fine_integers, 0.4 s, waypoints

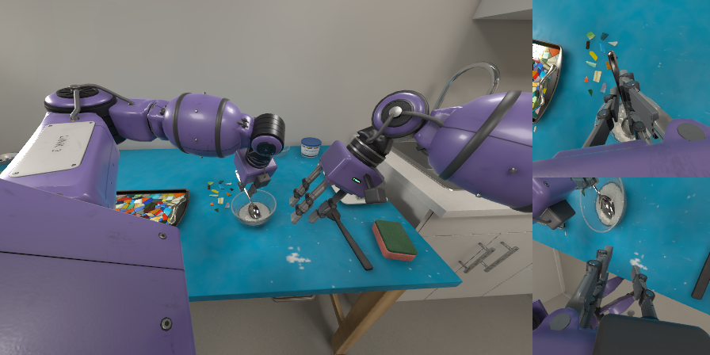R 475 190 142, -31 39 -87, 55 -67 -50, 42. L 487 421 90, 11 50 -86, 95 -30 -5, 9. Camera 191 59 440, 61 55 -57, 67 -74 0
47490,18968,14201,-24912,-8816,2317,4208,48715,42120,8979,-22071,-16001,-5697,862

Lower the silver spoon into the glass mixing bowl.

47556,19005,14194,-24927,-8805,2321,4207,48735,42114,8900,-22103,-15974,-5639,2757
